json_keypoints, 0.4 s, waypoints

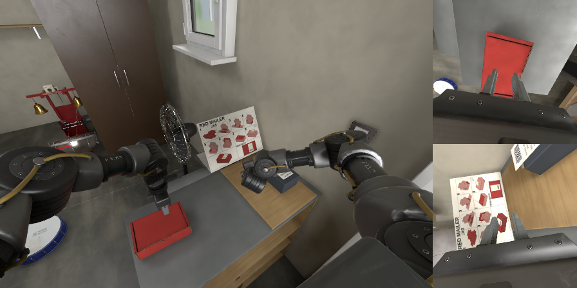R 583 -444 1036, 69 -49 -54, -64 -7 -76, 30. L 562 -28 1023, 0 0 -100, -100 -3 0, 30. Base. Camera 128 -38 1641, 71 -35 -62, -44 -90 0
{"right": {"points": [500.3, -385.5, 1100.4, 599.1, -442.2, 1054.9, 566.9, -445.5, 1016.7]}, "left": {"points": [561.8, -28.0, 1143.4, 536.9, -28.7, 1023.3, 587.3, -27.1, 1023.5]}, "base": [0.0, 0.0, 0.000]}

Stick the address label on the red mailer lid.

{"right": {"points": [543.3, -407.2, 1070.5, 607.6, -508.2, 1040.3, 583.8, -491.6, 990.0]}, "left": {"points": [561.8, -28.2, 1143.4, 536.9, -28.8, 1023.4, 587.3, -27.2, 1023.5]}}
